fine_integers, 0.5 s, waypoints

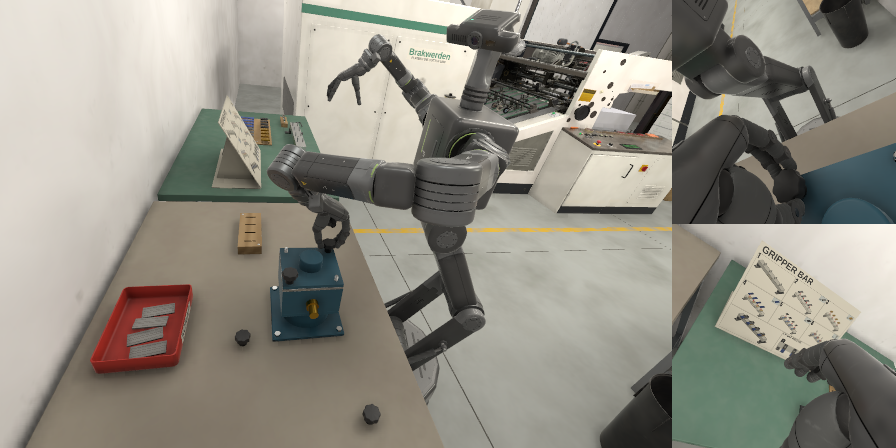R 333 -385 365, 0 0 -100, 100 0 0, 96, tips 15 -12 123, 21 106 124, 4 106 125, -13 107 122, -28 104 102. L 344 317 180, 0 0 -100, 90 44 0, 24, tips 15 -28 124, 23 -67 125, 6 -67 125, -10 -42 56, -22 -42 51. Base. Camera 374 945 641, -5 -84 -54, -99 -2 13
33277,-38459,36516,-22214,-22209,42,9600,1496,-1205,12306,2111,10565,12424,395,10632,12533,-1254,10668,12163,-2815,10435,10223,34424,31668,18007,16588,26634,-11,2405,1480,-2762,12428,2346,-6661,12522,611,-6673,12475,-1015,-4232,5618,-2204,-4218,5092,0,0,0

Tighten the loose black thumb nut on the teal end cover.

33203,-38554,36518,-22218,-22216,18,9600,1492,-1201,12307,2112,10562,12425,393,10631,12533,-1256,10666,12164,-2816,10434,10224,34306,31624,18059,22022,22469,8,2728,1438,-2640,12432,2373,-6782,12516,611,-6888,12481,-1062,-4182,5679,-2168,-4219,5078,-4,-11,-1
